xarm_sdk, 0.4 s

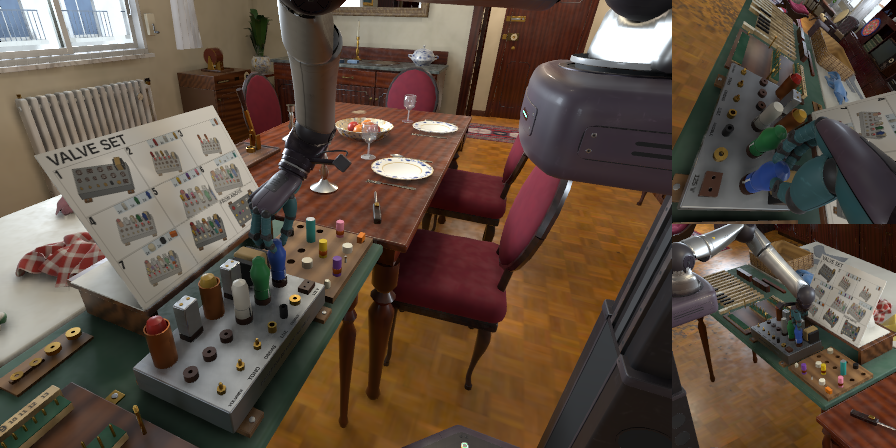R 534 7 163, 3 1 -100, 35 94 2, 15, tips 15 32 124, 24 61 125, 6 63 125, -10 43 56, -22 42 51. Base. Camera 183 541 558, 34 -81 -49, -92 -40 2
arm.set_servo_cartesian([533.5, 7.1, 162.9, 178.7, 1.1, 159.3])
arm.set_gripper_position(136)
arm.move_thumb(14.8, 31.6, 123.5)
arm.move_index(24.2, 61.1, 125.1)
arm.move_middle(5.5, 62.6, 125.0)
arm.move_ring(-10.2, 43.2, 56.1)
arm.move_little(-21.9, 41.5, 50.8)
base.move(0.0, 0.0, 0.0)

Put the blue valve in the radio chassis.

arm.set_servo_cartesian([532.1, 5.9, 145.4, 178.9, 1.0, 159.2])
arm.set_gripper_position(6)
arm.move_thumb(18.1, 55.1, 115.0)
arm.move_index(21.6, 48.7, 120.7)
arm.move_middle(5.4, 49.7, 119.5)
arm.move_ring(-10.4, 43.5, 55.9)
arm.move_little(-21.4, 41.0, 51.5)
